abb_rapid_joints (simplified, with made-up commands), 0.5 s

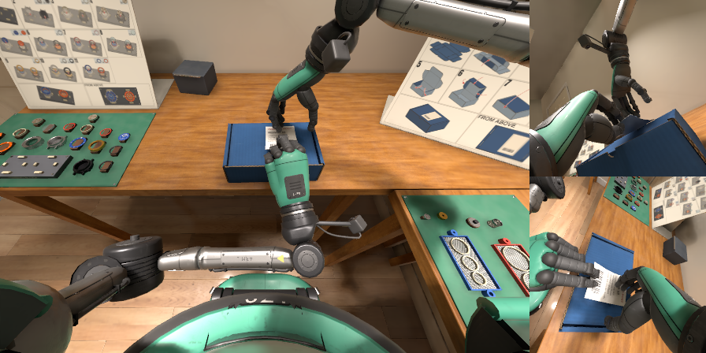R joints 105 43 -89 104 101 -71 -11, 468 -69 994, -7 -23 -97, 30 92 -24, 60, tips 15 10 124, 21 84 125, 4 85 125, -13 85 122, -27 87 110. L joints 35 12 -84 116 -81 -98 73, 409 -41 983, 92 18 -35, -33 -9 -94, 0, tips 15 -41 123, 23 -51 125, 6 -52 125, -10 -43 56, -22 -42 50. Torso joints 233. Base. Head 0 48. Camera 137 1 1272, 56 0 -83, 0 -100 0
T_ROB_R: MoveAbsJ [105.3,43.1,-89.3,104.2,100.8,-71.4,-11.2], v10, fine, tool0;
T_ROB_R: g_MoveTo 60.0;
T_ROB_R: Set_thumb [14.5,9.6,124.1];
T_ROB_R: Set_index [21.3,84.3,125.3];
T_ROB_R: Set_middle [3.6,84.7,125.4];
T_ROB_R: Set_ring [-12.8,85.2,121.8];
T_ROB_R: Set_little [-27.3,87.0,109.5];
T_ROB_L: MoveAbsJ [35.2,11.6,-84.0,115.6,-80.5,-98.4,72.8], v10, fine, tool0;
T_ROB_L: g_MoveTo 0.0;
T_ROB_L: Set_thumb [14.7,-40.9,123.1];
T_ROB_L: Set_index [22.8,-51.1,124.6];
T_ROB_L: Set_middle [5.8,-52.3,124.5];
T_ROB_L: Set_ring [-10.5,-43.4,56.2];
T_ROB_L: Set_little [-22.1,-42.0,50.5];
Set_torso [232.9];
Set_base [0.0,0.0,0.0];
Set_head [0.1,48.0];

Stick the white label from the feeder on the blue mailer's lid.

T_ROB_R: MoveAbsJ [102.7,42.6,-90.4,104.5,98.3,-68.6,-10.8], v50, fine, tool0;
T_ROB_R: g_MoveTo 59.7;
T_ROB_R: Set_thumb [14.6,9.4,124.1];
T_ROB_R: Set_index [21.3,84.5,125.3];
T_ROB_R: Set_middle [3.6,84.8,125.4];
T_ROB_R: Set_ring [-12.8,85.4,121.8];
T_ROB_R: Set_little [-27.4,87.0,109.6];
T_ROB_L: MoveAbsJ [35.2,11.6,-83.9,115.5,-80.4,-98.3,72.9], v10, fine, tool0;
T_ROB_L: g_MoveTo 0.3;
T_ROB_L: Set_thumb [15.8,-52.1,119.0];
T_ROB_L: Set_index [21.2,-43.6,121.4];
T_ROB_L: Set_middle [5.9,-47.2,122.2];
T_ROB_L: Set_ring [-10.7,-43.6,56.1];
T_ROB_L: Set_little [-21.4,-41.2,50.9];
Set_base [-0.1,0.0,0.0];
